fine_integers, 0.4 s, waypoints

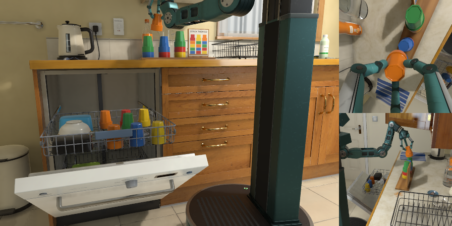R 341 -507 1151, 8 -34 -94, 10 94 -33, 44, tips 0 -30 152, 26 15 153, -27 16 152. Base. Camera 440 983 890, -10 -98 -19, -99 11 -1
34128,-50734,115078,1242,29982,-5218,4396,0,-2990,15191,2558,1477,15251,-2720,1571,15204,0,0,0

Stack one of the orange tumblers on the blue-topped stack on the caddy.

30503,-52780,113707,848,31322,-2283,2903,0,-2015,14837,1246,770,14791,-1504,819,14728,0,0,-5
